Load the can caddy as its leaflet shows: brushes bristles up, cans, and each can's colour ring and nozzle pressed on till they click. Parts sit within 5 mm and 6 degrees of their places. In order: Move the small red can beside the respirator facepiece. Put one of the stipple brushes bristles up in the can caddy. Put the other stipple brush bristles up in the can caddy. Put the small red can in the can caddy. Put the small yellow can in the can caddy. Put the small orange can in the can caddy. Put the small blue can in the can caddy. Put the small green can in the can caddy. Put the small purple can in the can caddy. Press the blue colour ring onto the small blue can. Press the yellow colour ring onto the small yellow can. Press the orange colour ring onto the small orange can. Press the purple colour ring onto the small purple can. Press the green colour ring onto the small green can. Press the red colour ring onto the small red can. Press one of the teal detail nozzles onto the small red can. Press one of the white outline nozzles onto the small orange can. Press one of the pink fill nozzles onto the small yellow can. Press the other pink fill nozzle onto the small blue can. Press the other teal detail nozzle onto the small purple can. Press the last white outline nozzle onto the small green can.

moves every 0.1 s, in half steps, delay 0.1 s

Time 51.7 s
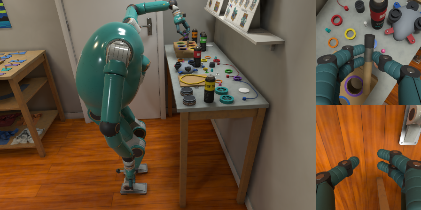C531 R451780487499600500497500600030t500476645i512523647m488523647e440652461 L550601676540583460419512443009t500513645i512487646m488487646e452562701

L557434518476478485500
L556434516475478483500
L555434513473480484500
L556434510473480484500
L556438510476480485500
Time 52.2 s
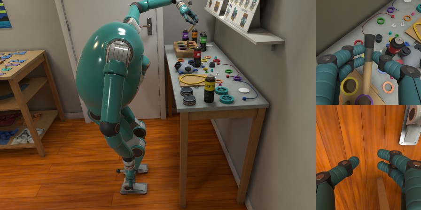C531 R451780487499600500497500600030t500476645i512523647m488523647e440652461 L566582680559565452433506426009t500513645i512487646m488487646e458559700

L548448509481484488500
L534460507484486491500
L517480505492492494500
L505494502
hold
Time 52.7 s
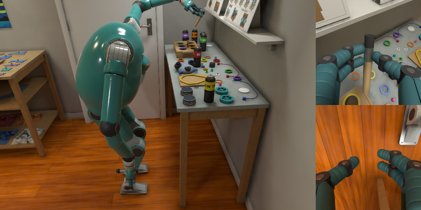C531 R451780486499600500497500600030t500476645i512523647m488523647e440652461 L576571682570553451443500418009t500513645i512487646m488487646e463556699

L500500500
B500500501
B500500509
B501500525
B501499542
B501499554
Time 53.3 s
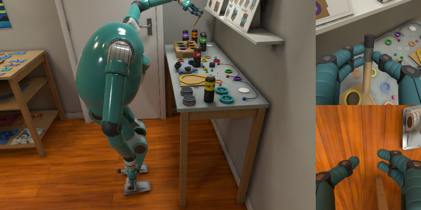C531 R454780487500600500494500600030t500476645i512523647m488523647e444652461 L572571687571553454446500416009t500513645i512487646m488487646e458556700

B501499561
B502498565
B502498562
B501499552
B501499539
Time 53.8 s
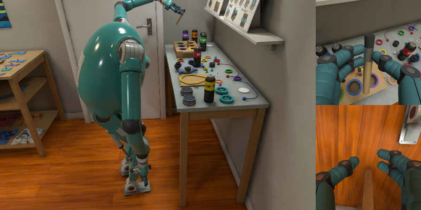C531 R471780492500600500471500596030t500476645i512523647m488523647e467652464 L541571713580552471466500406009t500513645i512487646m488487646e427556700

R500500500 B500500523
hold
hold
hold
hold
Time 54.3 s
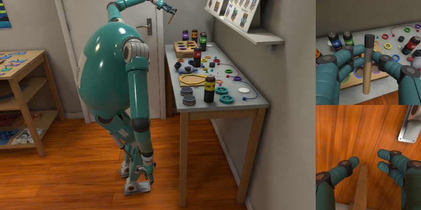C531 R477780495499600500464500593030t500476645i512523647m488523647e475652467 L529571721582552478474500404009t500513645i512487646m488487646e416556699

hold
L513518502502490493500
L527538503502480487500
L529548505503476484500
L533548503502474482500
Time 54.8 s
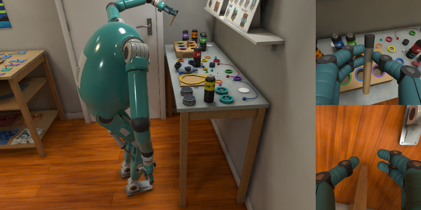C531 R477780495500600500464500593030t500476645i512523647m488523647e475652467 L532575721586548484481502402009t500513644i512487646m488487646e415557699

L535550505502472480500
L532550506502474480500
L525538506503482484500
L517522505502490489500t500474485
L512518504499492492500
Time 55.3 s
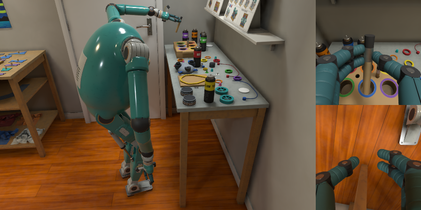C531 R477780495499600500464500593030t500476645i512523647m488523647e475652467 L541588723594533506504505400009t500513644i512487646m488487646e414559699

L510520505500492494500
L510522509502490495500
L513520508502490493500
L524534509499490485500
L534554518501486478500
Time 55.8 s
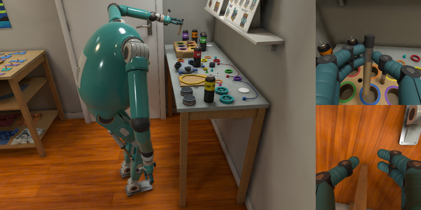C531 R477780495500600500464500593030t500476645i512523647m488523647e475652467 L544593725595527514513506401009t500513644i512487646m488487646e418558700

L538568525501484472500e580504512
L538568531501484472500e591518513
L531552529502486476500
L521546523500490483500
L511522513501494489500
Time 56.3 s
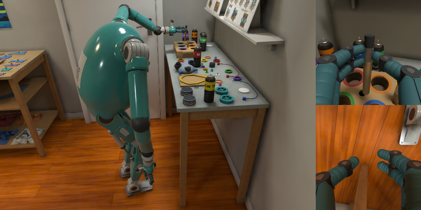C531 R477780494499600500464500593030t500476645i512523647m488523647e475652467 L554609732596505526526501404009t500513644i512487646m488487646e438562703

L504508505
hold
hold
L497506503499500498500
L496512506499500496500
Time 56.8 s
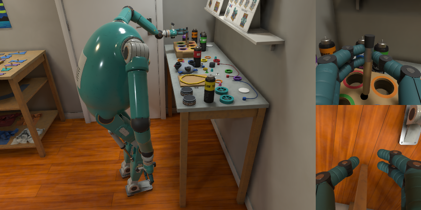C531 R477780495500600500464500593030t500476645i512523647m488523647e475652467 L555612733596500529529500404009t500513644i512487646m488487646e442564703

L498516505
L498516501
L500514500
L500512500
L500508500
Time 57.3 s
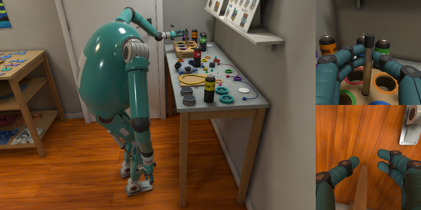C531 R477780495500600500464500593030t500476645i512523647m488523647e475652467 L555615734596499529529499404009t500513644i512487646m488487646e444566703

hold
hold
L500522500
L500544500
L500548500
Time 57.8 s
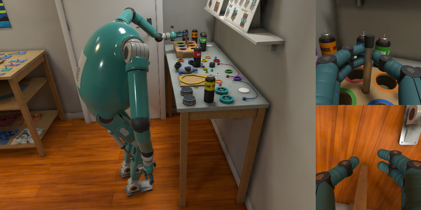C531 R477780495500600500464500593030t500476645i512523647m488523647e475652467 L554618734596499529529499404009t500513644i512487646m488487646e445568703

L501538502
L500528500
L500516500t500480490i500518492m500517492
Lt500493497i500506498m500506498
Lt500501500i500499500m500499500
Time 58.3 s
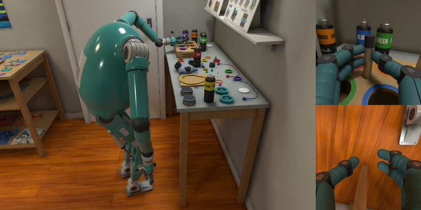C531 R477780495500600500464500593030t500476645i512523647m488523647e475652467 L554628734596499529529499404009t500513644i512487646m488487646e450573703

Lt500502500i500498500m500498500
Lt500502500i500497500m500497500
Lt500503500i500496500m500496500
Lt500505500i500495500m500495500
hold
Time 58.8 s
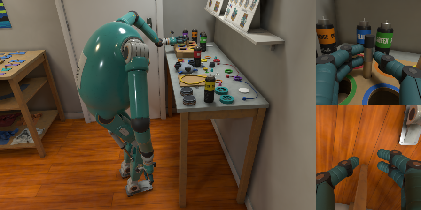C531 R477780495500600500464500593030t500476645i512523647m488523647e475652467 L554628734596499529529499404016t500517645i512484647m488483646e450573703

Li500497500
hold
Lm500499500
hold
Lt500501501
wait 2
L500482500
L499462498
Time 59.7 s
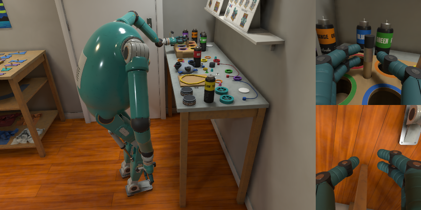C531 R477780495500600500464500593030t500476645i512523647m488523647e475652467 L554628734596499529529499404026t500522646i512479647m488479646e450573703

L499450498
L499450498t500504500i500496500m500496500e477470502
L499448498499498503500t500512500i500487500m500487500e473468497
L499448492498496505500t500519500i500481500m500481500e472470497
L499464466493492511500
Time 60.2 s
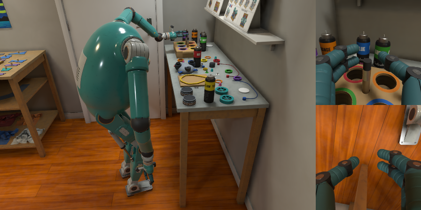C531 R477780495500600500464500593030t500476645i512523647m488523647e475652467 L554615734595500530530499405035t500527646i512475647m488475646e443566703

L497480437488490515500
L496490415489488517500i500496500m500496500
L494492403489488517500
L493494399489488517500
L491496400491488516500e523474492
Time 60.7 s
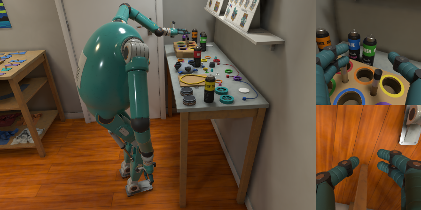C531 R477780494500600500464500593030t500476645i512523647m488523647e475652467 L553609716591515538539495408065t500542646i512459647m488459646e438559702

L493496399491490516500e537470489
L494494398489488517500
L494494398489488517500
L495494400489488517500
L499496399489486518500
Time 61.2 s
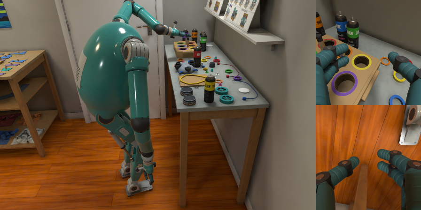C531 R477780495500600500464500593030t500476645i512523647m488523647e475652467 L550608688583533546550493414065t500542646i512459647m488459646e449551699

L503496399489486518500
L507500398489486518500e598458441
L510502399489486518500
L516504399489486518500
L521510402489486517500
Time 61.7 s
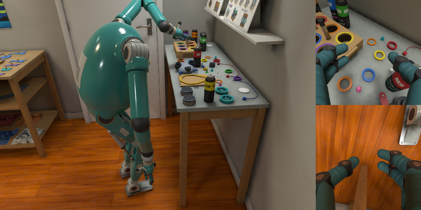C531 R477780495499600500464500593030t500476645i512523647m488523647e475652467 L550608660569551551562495421065t500542646i512459647m488459646e474541684

L524516405489486518500
L527520412489486518500
L524520430492488513500
L518516454495492510500
L510508475
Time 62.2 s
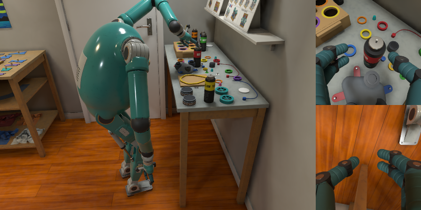C531 R477780494499600500464500593030t500476645i512523647m488523647e475652467 L556613635553565554572499431065t500542646i512459647m488459646e495540664

L504504492498500501500
hold
hold
L510512511
L518526521
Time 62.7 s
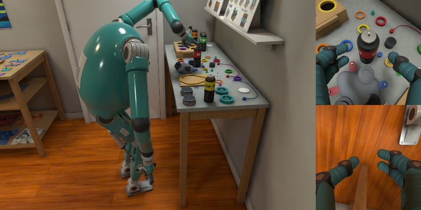C531 R477780495500600500464500593030t500476645i512523647m488523647e475652467 L558614632551567554573500432065t500542646i512459647m488459646e498541661

L521528523
L520524521
L517522518
L514518516t500496500i500504500m500504500
L513518514t500495500i500505500m500505500
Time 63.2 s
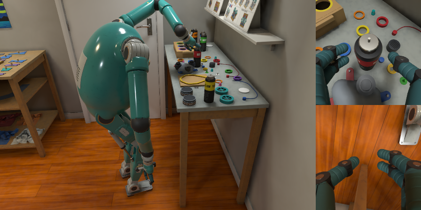C531 R477780495500600500464500593030t500476645i512523647m488523647e475652467 L563621638551567554573500432065t500542646i512459647m488459646e499546663

L513516513i500505500m500505500
L507510508t500495500i500505500m500505500
Lt500495500i500505500m500505500
Lt500495500i500505500m500505500
Lt500494500i500505500m500505500
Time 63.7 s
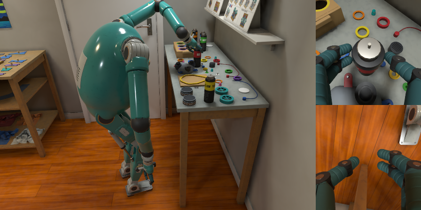C531 R477780495500600500464500593030t500476645i512523647m488523647e475652467 L565624640551567554573500432052t500535646i512466647m488466647e499549664

Lt500499500i500505500m500505500
Lt500493498i500505499m500504499
Lt500481494i500514496m500513497
Lt500470489i500522493m500521494
Lt500468488i500524493m500524493
Lt500468488i500525493m500525493
L500498500i500525492e500492494
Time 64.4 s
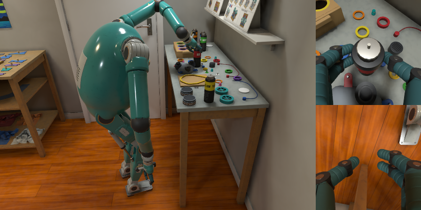C531 R477780495500600500464500593030t500476645i512523647m488523647e475652467 L565624640551567554573500432044t500531645i512469647m488469646e499549664

L502488499500494500500t500469488
L502476499500486500500
L503476501498474501500
L503486503498460501500
L505490507498454501500
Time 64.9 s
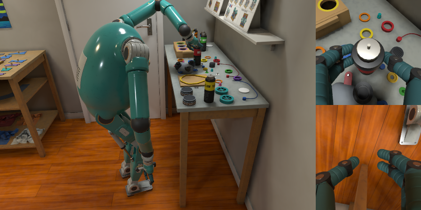C531 R477780494500600500464500593030t500476645i512523647m488523647e475652466 L565620641542568561583500444044t500531645i512470646m488470646e500547661

L503488509496454501500
L499486515496454499500
L495486517496454499500
L493486517496454499500
L489486517496456499500e511506482
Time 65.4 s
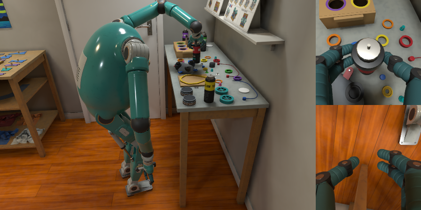C531 R477780495500600500464500593030t500476645i512523647m488523647e475652466 L564617644511570570599499485044t500531645i512470646m488470646e506550653

L483488519497454499500e505492479
L477486521497452499500e504488480
L475486519495454498500e502486487
Re499498503 L470486519497454497500e496482489
L466488518497452497500e494482494
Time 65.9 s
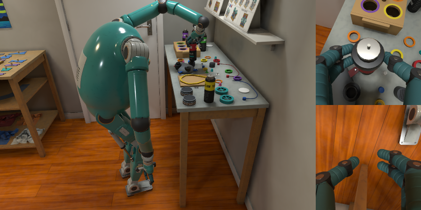C531 R477780495500600500464500593030t500476645i512523647m488523647e475652467 L558613650481573566596498529044t500531645i512470646m488470646e507549648

L464490517497452497500e498494505
L462488518497450497500e489496518
L459490516497450499500e491500522
L457492515499452498500e488490519
L458492514499452498500e488488519
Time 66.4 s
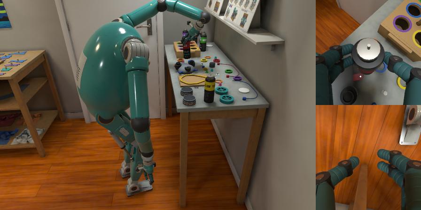C531 R477780495500600500464500593030t500476645i512523647m488523647e475652467 L547611654456575549572497570044t500531645i512470646m488470646e505547651

L460492514499450498500e485492524
L462494513499450498500e481496532
L464496512499452498500e481500536
L468494511499452498500e480498534
L470494512499450498500e478498535
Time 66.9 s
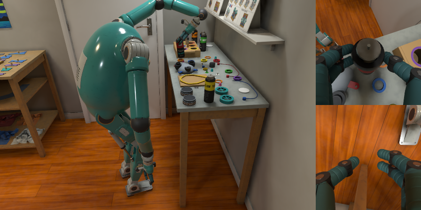C531 R477780495500600500464500593030t500476645i512523647m488523647e475652467 L536609657440576524532496595044t500531645i512470646m488470646e501545658

L473496514498450501500e478502535
L477498514498450501500e478510539
L484494514500450500500e474506536
L486496515500452500500
L491494516500450500500
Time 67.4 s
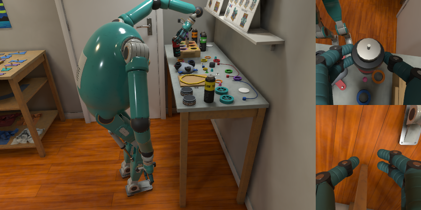C531 R477780495500600500464500593030t500476645i512523647m488523647e475652467 L529608660436577493485496599044t500531645i512470646m488470646e494546669

L495496517498450501500
L500496517498452501500
L504496518498452501500
L508496518498452501500
L511496519498452501500e480516528
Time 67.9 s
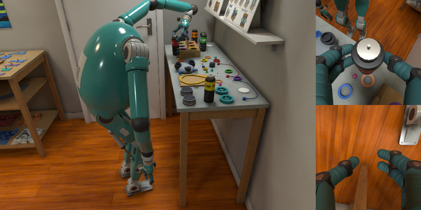C531 R477780495500600500464500593030t500476645i512523647m488523647e475652467 L529607664446576464441496581044t500531645i512470646m488470646e488548677

L514496521498452501500e475522532
L519494523498452501500e474524530
L521494524498452501500e478522527
L524494526497452499500e479516524
L524498528498452501500e477520525
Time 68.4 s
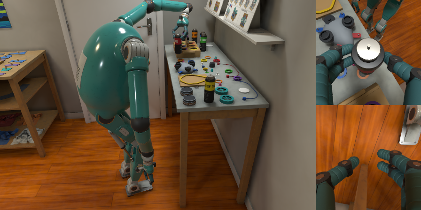C531 R477780495500600500464500593030t500476645i512523647m488523647e475652467 L535606670468575443411497545044t500531645i512470646m488470646e482553685

L529494528497454499500e478520522
Re502500499 L532494531497454499500e477524521
L532496531497454499500e479524520
L533494535497452499500e477522519
L536496536497452499500e478520516
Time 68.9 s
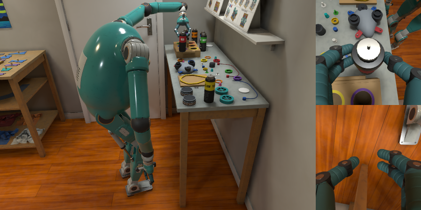C531 R477780494500600500464500593030t500476645i512523647m488523647e475652467 L544605678497574433400497502044t500531645i512470646m488470646e476559691

L536494536499454498500e480520515
L535496539497454499500e482520515
L535496541497454499500e481520513
L537496544499454498500e482514510
L537496544499452496500
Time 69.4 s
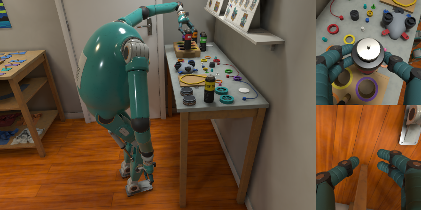C531 R477780495499600500464500593030t500476645i512523647m488523647e475652467 L555605689527573437409498458044t500531645i512470646m488470646e471565695

L533494548499452496500
L532498550499454496500
L531498553499456496500
L528498556499456496500
L525498559499454496500
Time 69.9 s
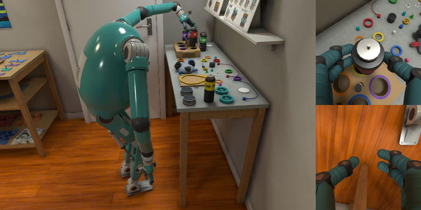C531 R477780495500600500464500593030t500476645i512523647m488523647e475652467 L565604703554571454436499423044t500531645i512470646m488470646e467566697

L521500560499454496500
L516500564499454498500e486490503
L511500568499454498500e488488502
L503500571501456496500e482492504
L497504577501456496500t500470489m500525492e484492503
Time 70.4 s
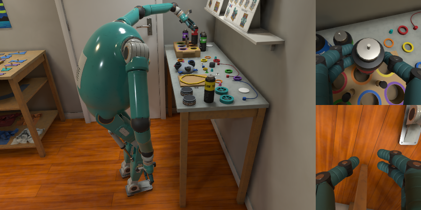C531 R477780495500600500464500593030t500476645i512523647m488523647e475652467 L571604722570569481475499403044t500531645i512470646m488470646e463565698

L486506581501456496500
L481506579501458497500
L479504569501466497500
L484502550501474497500
L488504527
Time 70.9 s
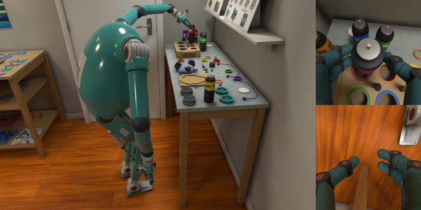C531 R477780495500600500464500593030t500476645i512523647m488523647e475652467 L567606743574567509512500401044t500531645i512470646m488470646e459564699

L498500507500496500500
L500500500
hold
hold
hold
L497504499501500502500
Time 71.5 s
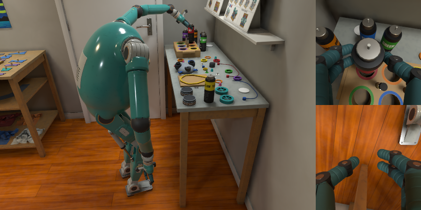C531 R477780495500600500464500593030t500476645i512523647m488523647e475652467 L566606745573567512516500401044t500531645i512470646m488470646e459564699

L497510499499500504500
L499512498499500504500
L499512498
L500510500
L500510500
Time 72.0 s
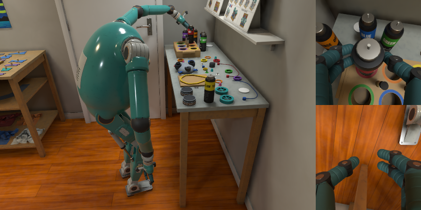C531 R477780495500600500464500593030t500476645i512523647m488523647e475652467 L566609745571569512516500401044t500531645i512470646m488470646e460564699

hold
hold
hold
L498520501
L498542501
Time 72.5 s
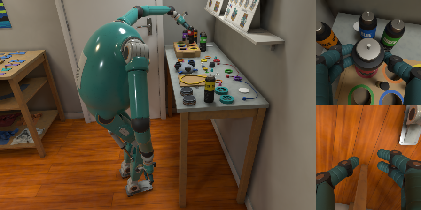C531 R477780495500600500464500593030t500476645i512523647m488523647e475652467 L566611745572569512516500401044t500531645i512470646m488470646e460565699

L500548500
L500538500
L500524500
L500514500t500477493i500519495m500520495
L500506500t500492499i500507499m500507499
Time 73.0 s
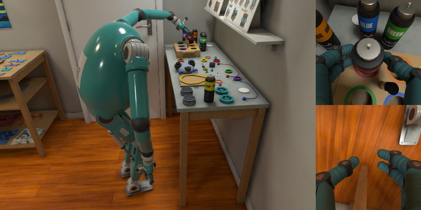C531 R477780495500600500464500593030t500476645i512523647m488523647e475652467 L566621745571569512516500401044t500531645i512470646m488470646e460569700

Lt500501500i500499500m500499500
Lt500502500i500498500m500498500
Lt500503500i500497500m500497500
Lt500503500i500496500m500496500
Lt500506500i500494500m500494500
hold
Li500497500m500497500
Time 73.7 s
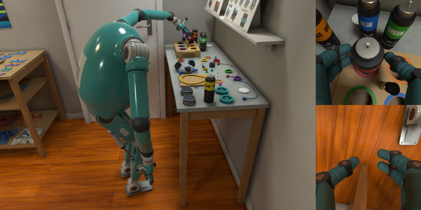C531 R477780495500600500464500593030t500476645i512523647m488523647e475652467 L566622745571569512516500401055t500536645i512464647m488464647e460570700

Li500499500m500499500
hold
hold
L500480500
L500460500e499476496
L500446500
